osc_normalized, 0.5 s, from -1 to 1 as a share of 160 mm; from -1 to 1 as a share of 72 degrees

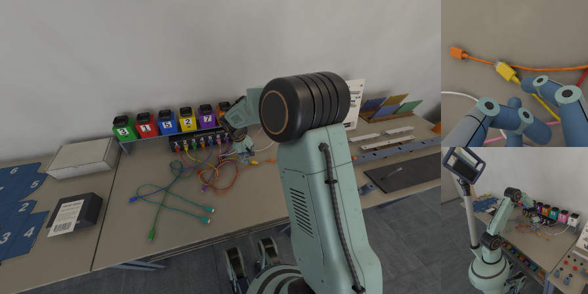R 464 -54 52, -14 -38 -91, 31 86 -41, 26, tips 0 28 102, 15 9 147, -15 9 147. Base. Camera 60 192 644, 64 -16 -75, -24 -97 0

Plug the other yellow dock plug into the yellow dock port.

[0.005, -0.072, -0.052, 0.027, -0.006, -0.022, 0.64, 0.000, 0.000, 0.000, 0.000, 0.000, 0.000, 0.000, 0.000, 0.000, 0.000, 0.000, 0.000]
